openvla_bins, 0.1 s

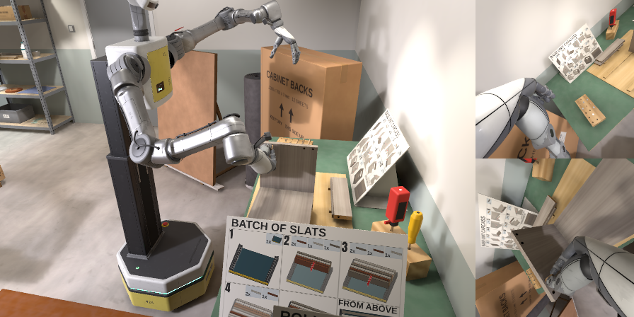R 112 -30 1158, 25 -45 86, 44 84 32, 0, tips 17 41 134, 18 61 135, 7 48 70, -11 46 62. L 223 -493 1667, -14 87 48, -92 -30 27, 104, tips 9 10 133, 25 -112 134, 7 -113 135, -11 -114 132. Base. Camera 1509, -3 -89 -45

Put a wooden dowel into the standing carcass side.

128 128 128 128 128 128 0 128 128 128 128 128 128 128 128 128 128 128 128 128 128 128 128 128 128 255 128 128 128 128 128 128 128 128 128 128 128 128 128 128 128
